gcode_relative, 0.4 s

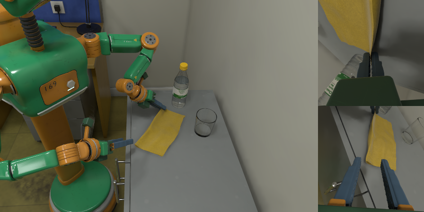R 359 67 68, 5 85 -52, 87 23 45, 36. L 320 323 25, 31 62 -72, -81 -23 -55, 3. Camera 761 -264 738, -45 57 -69, 76 65 5

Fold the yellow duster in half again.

T1 G91 G1 X-6.0 Y-25.7 Z11.1 A-8.6 B1.9 C-3.6 S36.2
T2 G91 G1 X-1.8 Y-0.5 Z2.6 A-0.3 B1.4 C0.0 S23.6
